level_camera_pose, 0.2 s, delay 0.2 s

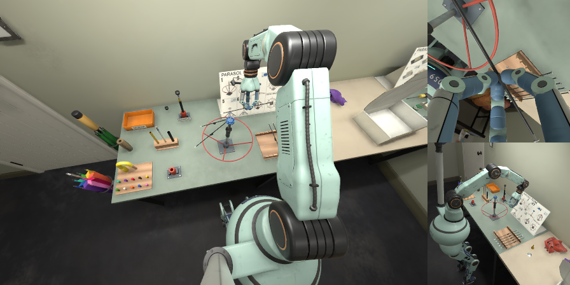R 180 573 504, 8 90 -43, 89 13 43, 2, tips 0 -9 145, 10 5 146, -7 2 145. Base. Camera 774, 0 89 46, 100 0 0
R545643376508590457589513543002t500500500i500500500m500500500 B500500500

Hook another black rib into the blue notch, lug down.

R530637377512586451599484496000t500506497i488494493m510497494
